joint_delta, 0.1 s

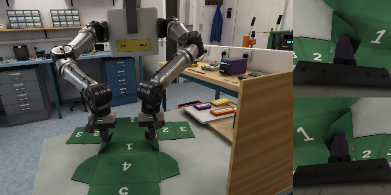R joints 73 16 -95 59 81 -73 46, 629 -106 48, 0 0 -100, 0 -100 0, 0. L joints 79 10 -111 56 94 -65 47, 630 76 49, 0 0 -100, 0 -100 0, 0. Torso joints 338. Camera 1248 67 429, -94 -1 -34, 1 100 -5

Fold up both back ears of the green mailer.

R485476500469493511495500 L480476503464496507492501
